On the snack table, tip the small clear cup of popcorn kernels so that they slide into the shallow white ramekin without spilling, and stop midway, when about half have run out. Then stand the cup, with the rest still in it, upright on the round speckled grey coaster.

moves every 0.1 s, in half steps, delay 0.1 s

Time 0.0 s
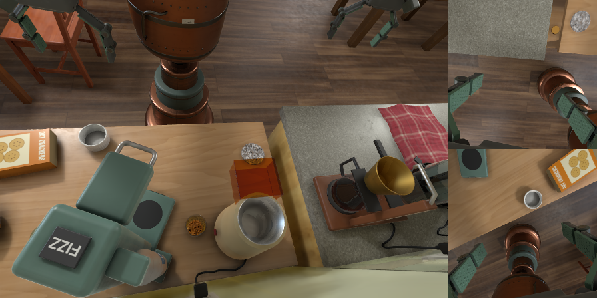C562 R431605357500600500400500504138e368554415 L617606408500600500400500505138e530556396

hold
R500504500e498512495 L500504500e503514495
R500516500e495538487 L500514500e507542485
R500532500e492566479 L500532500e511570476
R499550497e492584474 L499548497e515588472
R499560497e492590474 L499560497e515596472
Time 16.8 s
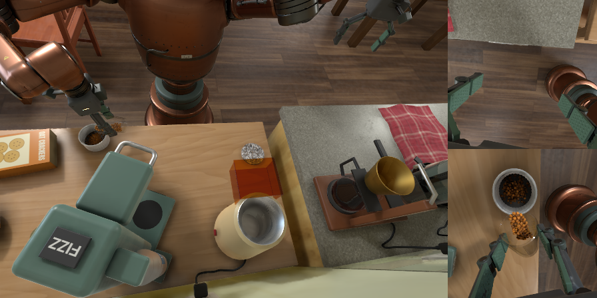C562 R432672353513599505464500593059e354624403 L638624427500600501400500504138e556577398

R572482498487466523500
R573490499485466522500
R575494500485466522500
R576498498484466519500
R576498498483466518500
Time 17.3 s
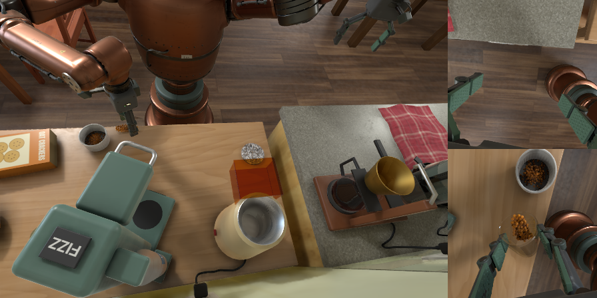C562 R450669352493600495438500578059e377615391 L638624427500600501400500504138e556577398

R574498497483464518500
R573498499481464518500
R576498498480466515500
R576498498481466513500
R576498498479466512500
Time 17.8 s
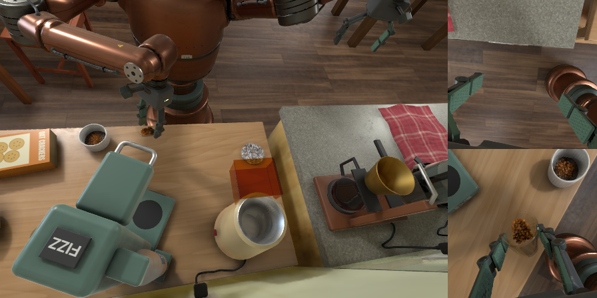C562 R468669351483596477419500559059e394610386 L638624427500600501400500504138e556577398

R576498498479464512500
R576498498477464511500
R576498498475464511500
R576498498474466508500
R576498498475466506500
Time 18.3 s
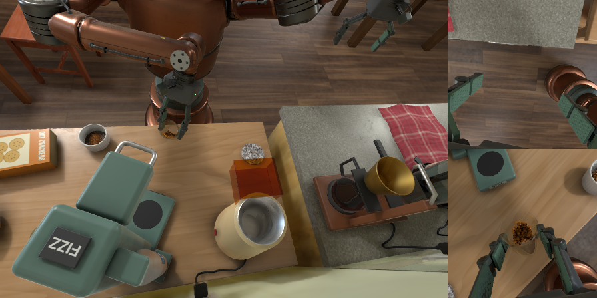C562 R483668350483589457407500536059e406607385 L638624427500600501400500504138e556577398

R576498498475466506500
R576498498476464504500
R578498499474464503500
R576496498475464502500
R578496499476466500500
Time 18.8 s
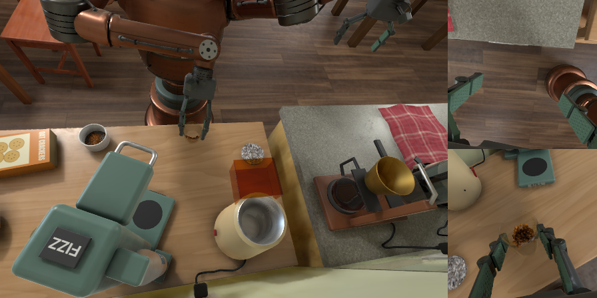C562 R503668349495577436400500507059e420604386 L638624427500600501400500504138e556577398

R578496499476464500500
R580498498477464498500
R584498499482462496500
R589498499488460497500
R590498500493458497500
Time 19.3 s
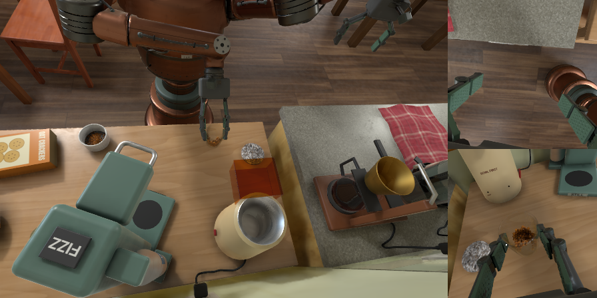C562 R522668349516566426402500478059e427604387 L638624427500600501400500504138e556577398

R593500499496456498500
R593500499499456497500
R595504500501456498500
R592508501501458498500
R589514499499458497500
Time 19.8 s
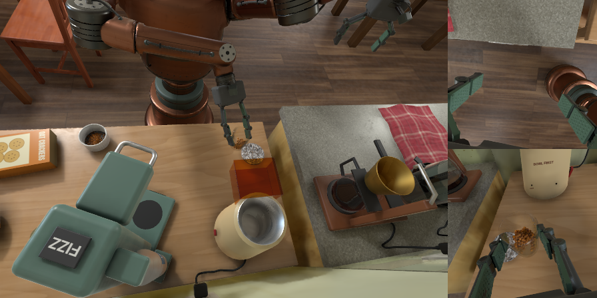C562 R544669349540565435415500447059e432609387 L638624427500600501400500504138e556577398

R580522500499460497500
R563528498499466497500
R547530500501472498500
R529526500501482498500
R515518500501488498500
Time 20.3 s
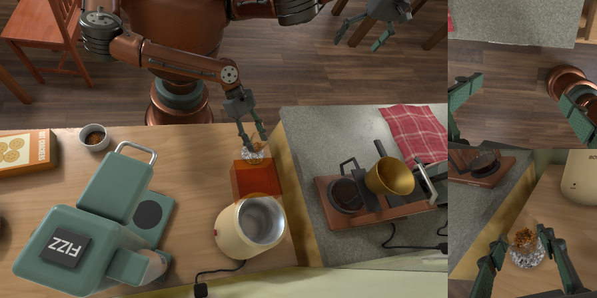C562 R558675348556564447431500428059e435617386 L638624427500600501400500504138e556577398

R505510503500494500500
hold
hold
hold
hold
